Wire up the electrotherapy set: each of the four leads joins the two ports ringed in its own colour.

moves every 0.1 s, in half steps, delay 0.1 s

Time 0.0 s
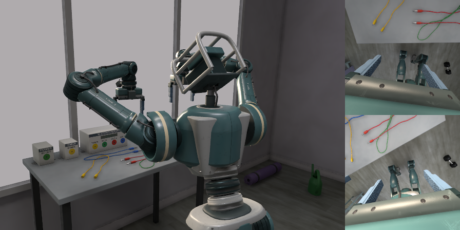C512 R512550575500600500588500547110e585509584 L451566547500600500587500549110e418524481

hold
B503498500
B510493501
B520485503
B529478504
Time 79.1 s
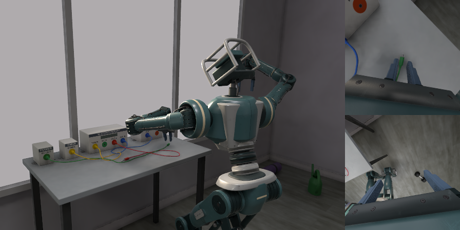C512 R621550697499600500586500551110e670529652 L494630666511593536595500470023e453584581

L500528500
L500524500
L499516501
L499510501
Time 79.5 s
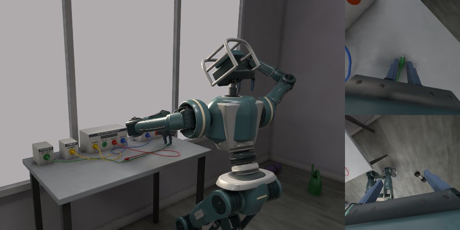C512 R621550697499600500586500550110e670529652 L494636665511593536596500471023e453586580

L500506500
hold
hold
L500498500500500500477
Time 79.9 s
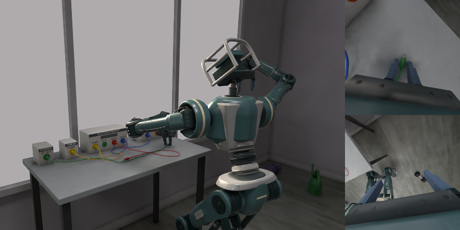C512 R621550697499600500586500551110e670529652 L494637665511593536596500471023e453587580

hold
L500500500
hold
hold
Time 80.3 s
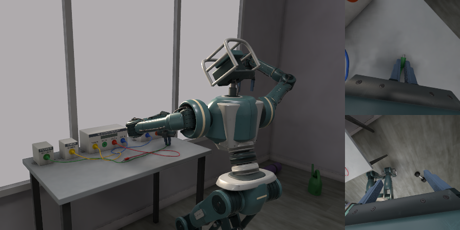C512 R621550697499600500586500550110e670529652 L494637665511593536596500471011e453587580

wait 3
L499490499
L497476497
L493452496500494500500e493474499
L487438494500488500500e490466496
L474436485500482500500
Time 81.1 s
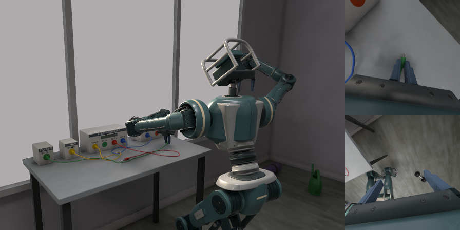C512 R621550697499600500586500551110e670529652 L493629665510593536597500474011e452582579

L456446477500478500500
L433464467500474500500
L417484458500472500500
L406496452500472500500
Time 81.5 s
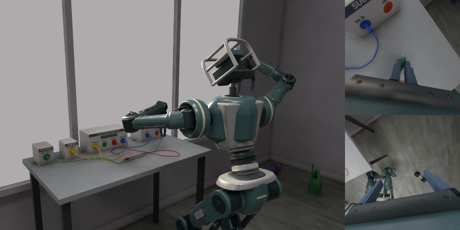C512 R621550697499600500586501551110e670529652 L479619658502593538600500495011e447578570

L402500451499472499500
L401500452500470500500
L401502449500470500500e489482431
L401500449500472500500
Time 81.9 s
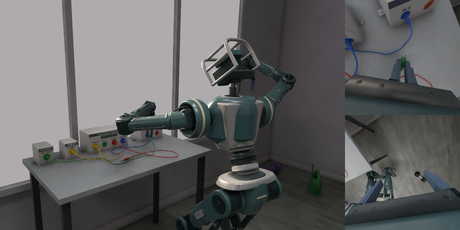C512 R621550697499600500586501550110e670529652 L460619648495593537599500514011e444576554

L402498451500472500500
L401500452500472500500
L401502452500472500500
L401502449499472501500
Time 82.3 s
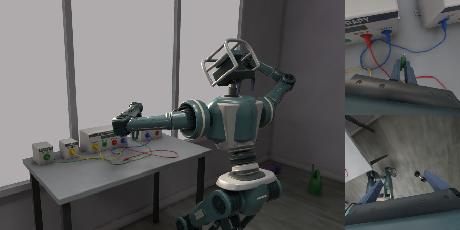C512 R621550697499600500586500550110e670529652 L438619637487593535594500535011e444574542

L403502449499472501500
L411510456500470500500
L423520466500470500500
L441532480500474500500
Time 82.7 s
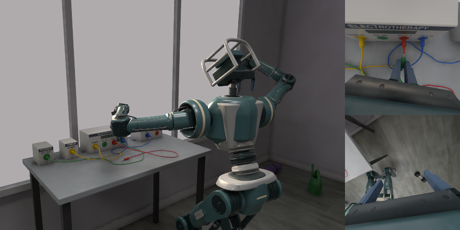C512 R621550697499600500586500551110e670529652 L417621627480593531584500555011e444573537

L457540488500478500500
L474536496499482501500
L487524499499490501500
L496512499500496500500
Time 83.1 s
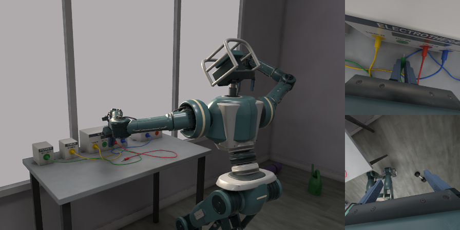C512 R621550697499600500586500551110e670529652 L409629624475593527574500567011e444575538

hold
hold
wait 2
L495498503
L488496508
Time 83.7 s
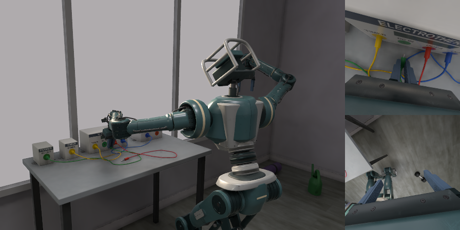C512 R621550697499600500586500551110e670529652 L409629624475593527574500568011e444576538

L481494513e497492519
L477494514e497492521
L480494514501500501500e498498517
L485496511e499504513
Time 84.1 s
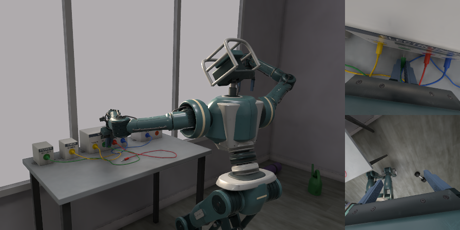C512 R621550697499600500586500551110e670529652 L404628627475593527574500568011e444575542

L489498509
L492500506
L495500506
L495500506
